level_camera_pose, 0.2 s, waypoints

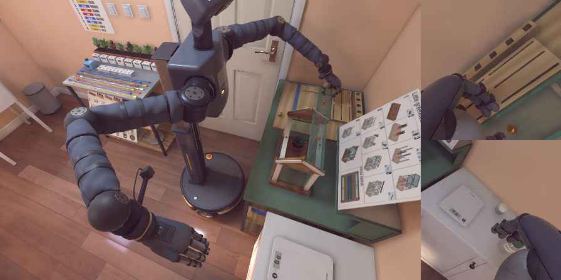R -113 555 111, 0 100 0, 96 0 -26, 96, tips 15 -12 123, 21 106 124, 4 106 125, -13 107 122, -28 104 102. L 647 830 951, 0 100 0, -92 0 38, 28, tips 15 -25 124, 24 -68 125, 6 -68 125, -10 -40 66, -22 -39 60. Base. Camera 913, -6 79 61, 100 8 0
R472639278500600500596500474096t500500500i500500500m500500500r500500500l500500500 L662708488500600500408500538028t500500500i500500500m500500500r500500500l500500500 B500500500

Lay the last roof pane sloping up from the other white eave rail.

R472639278500600500596500473096 L662711488500600500408500538028i500499500r500499499l500500499
